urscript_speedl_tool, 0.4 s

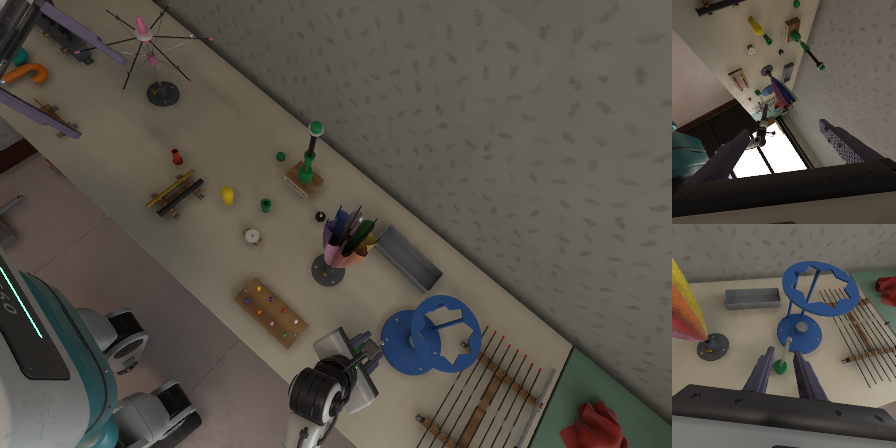R 226 780 68, 55 77 33, 51 0 -86, 36. L -288 524 419, 88 35 -32, 46 -43 78, 128. Base. Camera 935, 18 90 39, 98 -19 0

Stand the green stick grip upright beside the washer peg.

speedl(in_tool([-0.001, 0.000, 0.017, 0.00, 0.00, 0.00]), a=5) # right
rq_move(183) # right
speedl(in_tool([0.000, 0.000, 0.000, 0.00, 0.00, 0.00]), a=5) # left
rq_move(0) # left
set_base([0.000, 0.000, 0.000])
